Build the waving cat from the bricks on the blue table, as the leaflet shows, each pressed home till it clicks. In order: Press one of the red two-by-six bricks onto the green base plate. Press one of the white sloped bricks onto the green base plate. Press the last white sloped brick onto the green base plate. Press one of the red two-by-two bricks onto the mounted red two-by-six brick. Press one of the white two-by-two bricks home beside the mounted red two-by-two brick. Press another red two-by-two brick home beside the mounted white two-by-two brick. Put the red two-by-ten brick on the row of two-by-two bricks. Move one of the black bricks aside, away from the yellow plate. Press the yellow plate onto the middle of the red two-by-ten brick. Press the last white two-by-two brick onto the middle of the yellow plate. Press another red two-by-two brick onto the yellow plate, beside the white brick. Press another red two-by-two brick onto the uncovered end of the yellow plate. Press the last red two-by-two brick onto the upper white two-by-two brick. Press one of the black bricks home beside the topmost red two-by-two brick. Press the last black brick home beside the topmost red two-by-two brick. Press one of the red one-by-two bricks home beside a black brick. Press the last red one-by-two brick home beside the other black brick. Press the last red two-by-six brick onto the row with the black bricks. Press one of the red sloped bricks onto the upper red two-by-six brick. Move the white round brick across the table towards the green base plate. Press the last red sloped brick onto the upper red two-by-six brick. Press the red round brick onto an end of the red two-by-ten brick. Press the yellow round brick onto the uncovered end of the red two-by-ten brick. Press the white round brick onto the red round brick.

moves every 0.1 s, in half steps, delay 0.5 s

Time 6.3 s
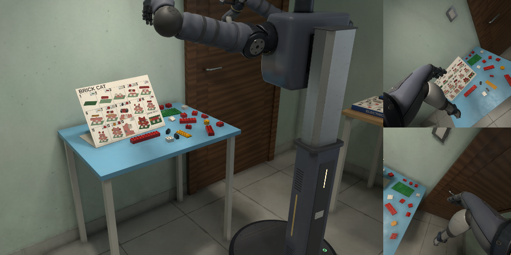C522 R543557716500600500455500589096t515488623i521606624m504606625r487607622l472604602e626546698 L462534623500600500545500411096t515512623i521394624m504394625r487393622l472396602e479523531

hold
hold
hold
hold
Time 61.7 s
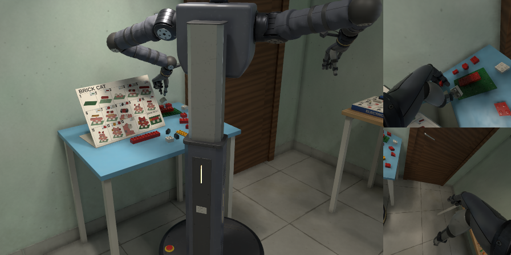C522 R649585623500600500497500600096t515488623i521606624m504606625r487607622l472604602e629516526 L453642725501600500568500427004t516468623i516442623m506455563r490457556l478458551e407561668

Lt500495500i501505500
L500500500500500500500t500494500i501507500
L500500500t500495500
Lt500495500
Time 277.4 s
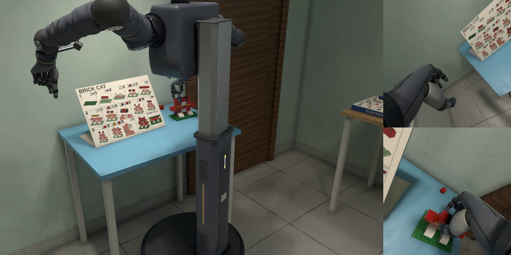C522 R473650725500600500448500585029t515516624i516575626m506544566r490541558l478540552e557563717 L373585543500600500558500419031t515485624i515422625m506457574r490460566l479460559e447513480

Rt500498501i501505501m500500505r500500502l500500502
Rt500490501i503513501m499504522
Rt500481500i505518500m498526543r500500502
Rt500478498i506522498m500552545l501500501
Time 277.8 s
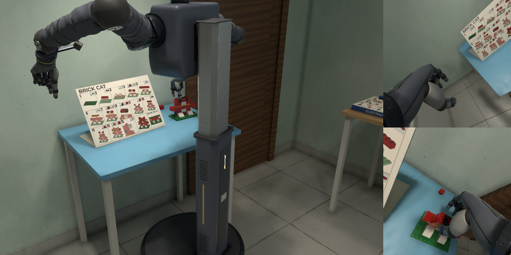C522 R473646725500600500448500585032t515514624i515578626m506543573r490540563l478539557e557560718 L373585543500600500558500419031t515485624i515422625m506457574r490460566l479460559e447513480

Rt500483498i506515498m501553528
Rm502538508
Rm501518500
hold
Rt500505501i500496500m500495499
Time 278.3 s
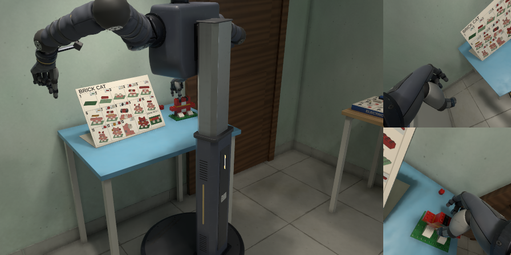C522 R473647725500600500447500585050t515505626i518591627m505548598r490540565l478539559e557560718 L373585543500600500558500419031t515485624i515422625m506457574r490460566l479460559e447513480

R498494499500490500500t500513501i500489500m500489499
R496490493500480500500t500516501m500488500
R492488486500472500500t500513500i500493498m500487500
R490490478500466500500t500512500i500492499m500487500
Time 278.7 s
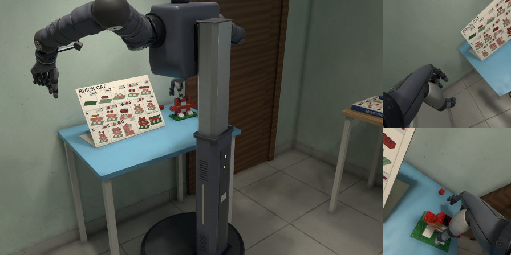C522 R473647725500600500448500585096t515488623i523604625m506603626r490540566l479539559e557560718 L373585543500600500558500419031t515485624i515422625m506457574r490460566l479460559e447513480

R488490474500462500500t500507500i500487500m500488500
R488492472500462500500t500506500i500493500m500495500
R487494470500462500500t500504500i500494500m500495500
R489496470500462500500t500504500i500497500
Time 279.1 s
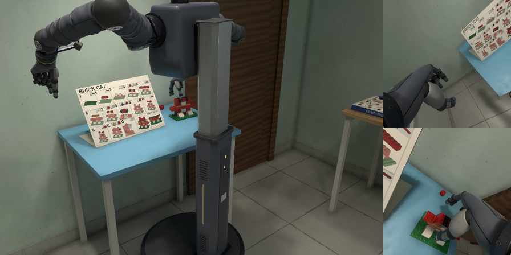C522 R473645724500600500439500579076t515502624i523592626m506594625r490540566l479539559e557557719 L373585543500600500558500419031t515485624i515422625m506457574r490460566l479460559e447513480

R491498467500462500500t500502500i500498500m500498500
R493498467498462501500t500508500i500495500m500496500r500500498l500500498
R494498466498462501500t500502500i500499500m500499500r499500500l500500501
R494498466500464500500t500499500m500501500r500500501l500500501
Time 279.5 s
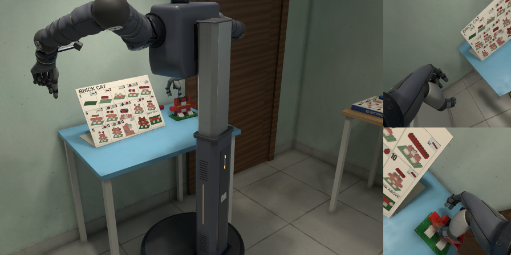C522 R470643719500600500422500562056t515511624i523582625m506581625r490540566l479539559e557553720 L373585543500600500558500419031t515485624i515422625m506457574r490460566l479460559e447513480

R496500464500464500500t500497500m500502500r500500501l500500501
R498500463500462500500
R502502464500462500500
R505502465500462500500
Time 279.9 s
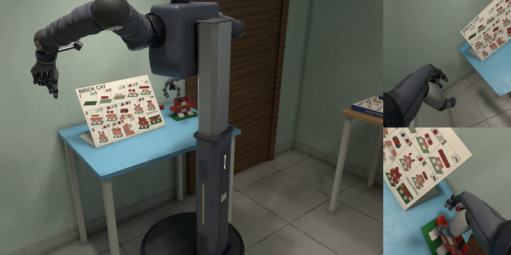C522 R468643712500600500407500537048t515515624i523579625m506578625r490540566l479539559e557551720 L373585543500600500558500419031t515485624i515422625m506457574r490460566l479460559e447513480

R507502465500462500500
R508504464498462501500
R510504464498462501500
R513504465500462500500
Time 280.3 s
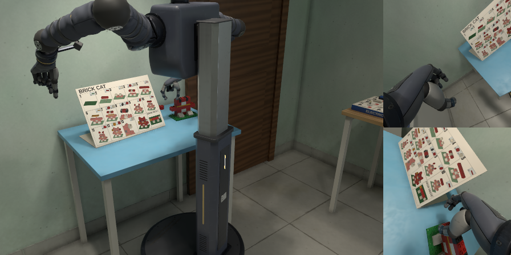C522 R467643704500600500400500510049t515515624i523578625m506579625r490540566l479539560e556551721 L373585543500600500558500419031t515485624i515422625m506457574r490460566l479460559e447513480

R515504466500462500500
R517506466500462500500
R520508467500462500500
R522508469500462500500
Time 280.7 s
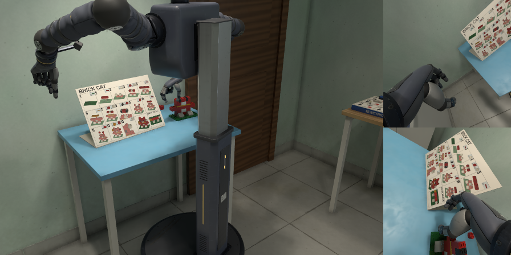C522 R469643696500600500402500481049t515515624i523578625m506579625r490540566l479539560e555551722 L373585543500600500558500419031t515485624i515422625m506457574r490460566l479460559e447513480

R525508470500462500500
R525508472500460500500
R528508473500460500500
R528510473500462500500
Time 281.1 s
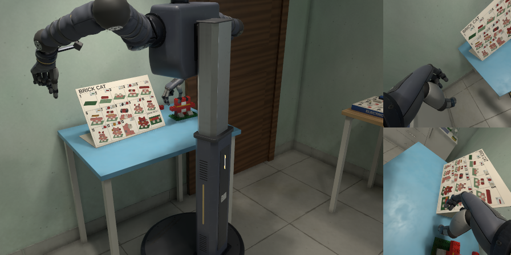C522 R472644689500600500411500455049t515515624i523578625m506579625r490540566l479539560e554551722 L373585543500600500558500419031t515485624i515422625m506457574r490460566l479460559e447513480

R528512475500462500500
R531512477500462500500
R532512480500462500500
R532512480499462498500
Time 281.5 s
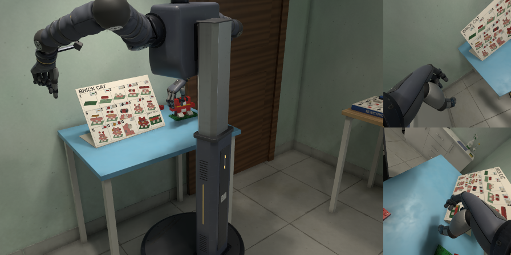C522 R477646682500600500428500431049t515515624i523578625m506579625r490540566l479539560e553552722 L373585543500600500558500419031t515485624i515422625m506457574r490460566l479460559e447513480

R532512482499462498500
R534514482500462500500
R535514484500462500500
R535514484500462500500
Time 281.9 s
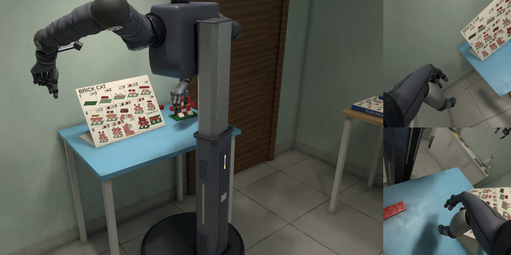C522 R483648676500600500450500413049t515515624i523578625m506579625r490540566l479539560e553554722 L373585543500600500558500419031t515485624i515422625m506457574r490460566l479460559e447513480

R534516486500464500500
R534518486500464500500
R534518488500462500500
R536518488499462498500
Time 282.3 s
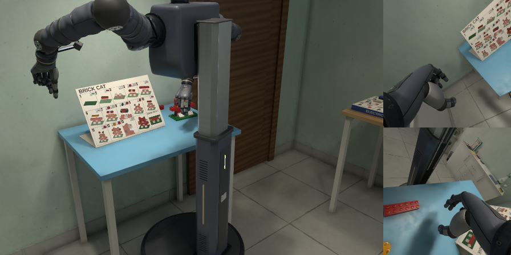C522 R491651672500600500477500403049t515515624i523578625m506579625r490540566l479539560e552557722 L373585543500600500558500419031t515485624i515422625m506457574r490460566l479460559e447513480

R537518490501462498500
R535520492502462499500
R533522493500464500500
R531524493500466500500
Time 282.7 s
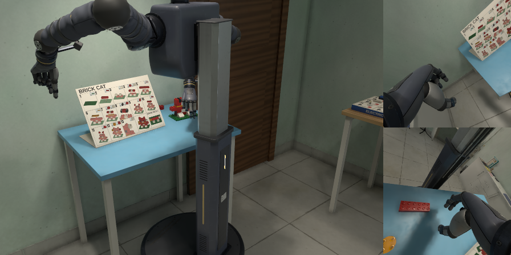C522 R498655669499600500505500400049t515515624i523578625m506579625r490540566l479539560e551561721 L373585543500600500558500419031t515485624i515422625m506457574r490460566l479460559e447513480

R531530493500476500500
R528532496500488500500e493510498
R518522497
R506508500500498500500
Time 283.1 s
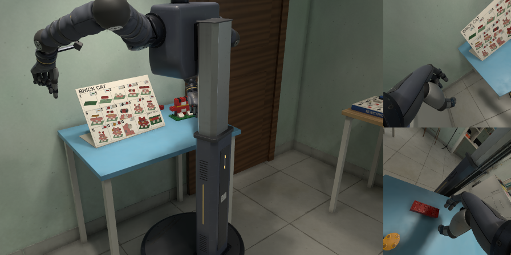C522 R506659667500600500534500406049t515515624i523578625m506579625r490540566l479539560e549565721 L373585543500600500558500419031t515485624i515422625m506457574r490460566l479460559e447513480

R502500499
hold
hold
hold
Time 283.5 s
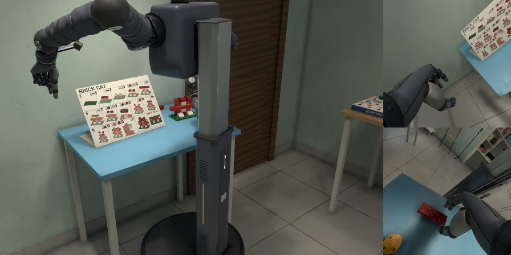C522 R513665665500600500551500414049t515515624i523578625m506579625r490540566l479539560e548569719 L373585543500600500558500419031t515485624i515422625m506457574r490460566l479460559e447512480

R501512502t500505500i500495500m500495500
R502524501
R504528499t500505500
R502528499t500504500i500496500m500496500
R501522502t500504500i500496500m500496500
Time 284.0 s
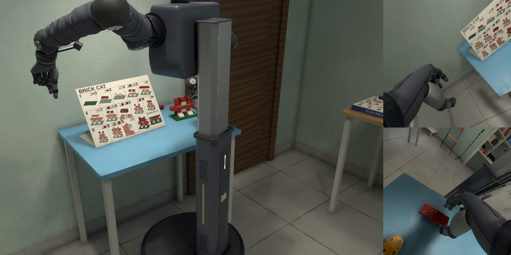C522 R513666665500600500551500414049t515515624i523578625m506579625r490540566l479539560e548569720 L373585543500600500558500419031t515485624i515422625m506457574r490460566l479460559e447512480

R500514500t500504500i500496500m500496500
Rt500504500i500496500m500496500
Rt500504500i500496500m500496500
Rt500505500i500496500m500496500
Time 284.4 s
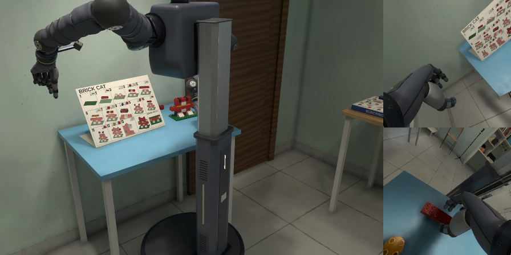C522 R514670665500600500551500414040t515519624i523574625m506574625r490540566l479539560e547571719 L373585543500600500558500419031t515485624i515422625m506457574r490460566l479460559e447512480

R499494502t500504499i500499500m500499500
R499468502t501513497i500495499m500496498r500501498l500500498
R494438508t502521494i499491498m500492497r500500497l501500497
R482424530t502522493i499489497m500489496r500500497
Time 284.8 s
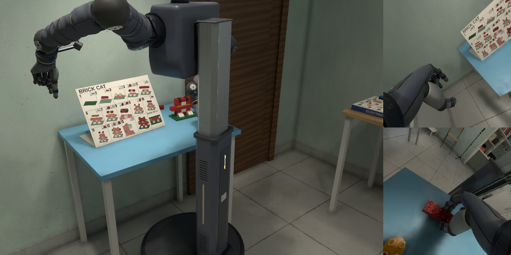C522 R514674666500600500551500414031t515524625i523569625m506570625r490540566l479539560e546573718 L373585543500600500558500419031t515485624i515422625m506457574r490460566l479460559e447512480

R468422555t502523493i498487496m500488496r500500497l501501497
R458428572499498498500r500500497
R455438582m499488496r500500497l500500498
R450446587500498500500r500500497l500500498
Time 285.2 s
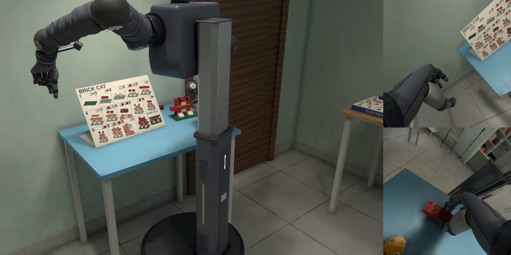C522 R514671666500600500551500414028t515525624i524568626m506569625r490540566l479539559e547571719 L373585543500600500558500419031t515485624i515422625m506457574r490460566l479460559e447512480

R449454590
R449460592502498499500i499488497r500501497l500501498
R447466592
R445472593500498500500
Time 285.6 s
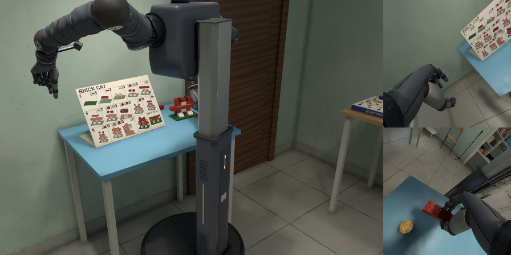C522 R508654676500600500552500414026t515527624i523568625m507568625r490540562l479540555e549560723 L373585543500600500558500419031t515485624i515422625m506457574r490460566l479460559e447512480

R444478595m500489496r499501499l500501499
R444484595
R447492590502498499500
R460508570r500501499l500501499
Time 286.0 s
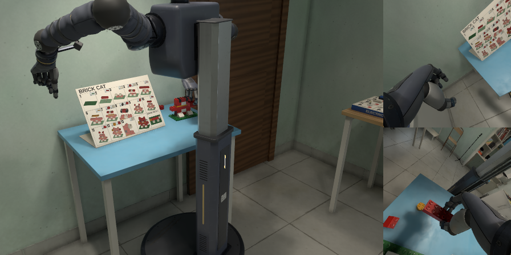C522 R497644695500600500553500415026t515526624i523567625m506567625r490540559l479540553e547556725 L373585543500600500558500419031t515485624i515422625m506457574r490460566l479460559e447512480

R472520548
R488516524
hold
hold
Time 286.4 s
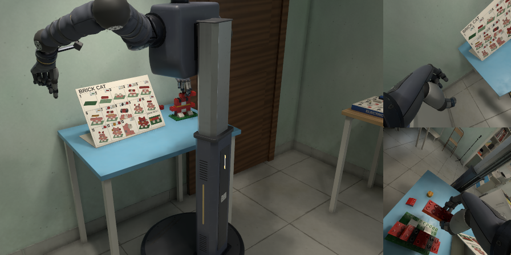C522 R485638716500600499553500415026t515526624i524567625m506568625r490542557l478541552e539560727 L373585543500600500558500419031t515485624i515422625m506457574r490460566l479460559e447512480

hold
R500506500t502527491i498486496m499487495r500501500
R500512500500498500500t504535486i498481494m499483493
R500514500t504536485m499482493
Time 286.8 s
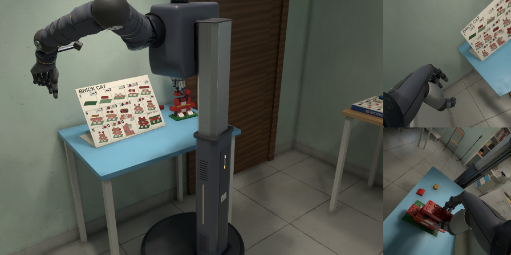C522 R478641727500600500554499416026t515526624i524567625m507568625r490542556l478542551e531565727 L373585543500600500558500419031t515485624i515422625m506457574r490460566l479460559e447512480

R500514500t504537484i498480493m499481492
R500512500
R502510499
R502508499
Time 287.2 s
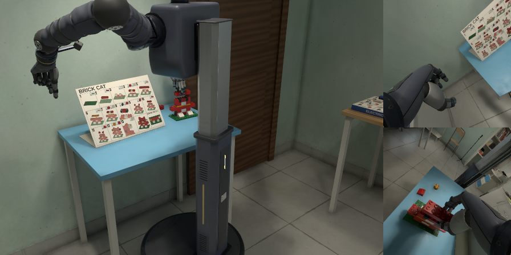C522 R479641727500600500554500416026t515527624i524567625m506568625r490543556l478542551e531565727 L373585543500600500558500419031t515485624i515422625m506457574r490460566l479460559e447512480

R500508500
hold
hold
hold
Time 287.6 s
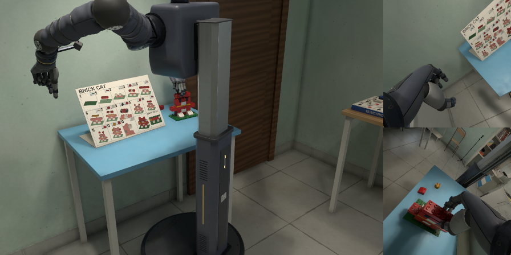C522 R478644727500600500555500416025t515527624i525567625m506567625r490543556l478542551e530566727 L373585543500600500558500419031t515485624i515422625m506457574r490460566l479460559e447512480

R499502498500502500500
R499502498500504500500
R498502499500504500500
R498502501
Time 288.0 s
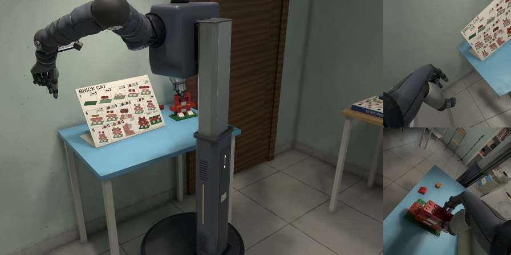C522 R479645727500600500555500416025t515527624i525567625m506567625r490543556l478542551e530567727 L373585543500600500558500419031t515485624i515422625m506457574r490460566l479460559e447512480

R501502502
hold
hold
R500504500
R500510500
